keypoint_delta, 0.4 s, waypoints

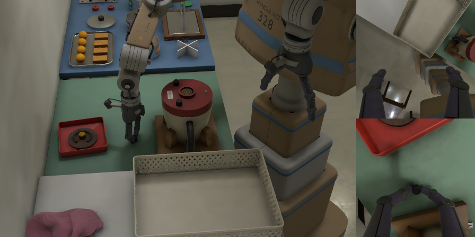R -145 1083 1176, 0 100 0, 25 0 97, 16, tips 0 -15 146, 0 18 147. L 256 722 912, 0 100 0, -63 0 78, 126, tips 0 75 146, 0 -74 147. Base. Camera 1103, 0 65 76, 100 0 0

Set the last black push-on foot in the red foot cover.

R508422501504499515496500485t500513494i500481492 L500500500500500500500500500 B500500500
